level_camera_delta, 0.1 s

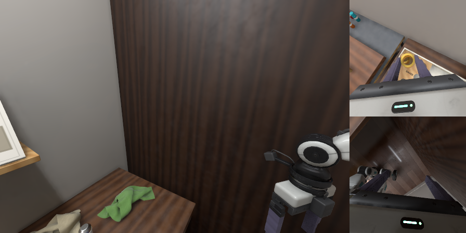R 313 398 252, 0 100 0, 97 0 25, 128. L -815 387 -340, -55 83 -9, -15 1 99, 48. Base. Head -14 14. Camera 1356, 0 25 97, 100 0 0

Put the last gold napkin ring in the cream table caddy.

R500500500 L476502482499495501482 B500500500
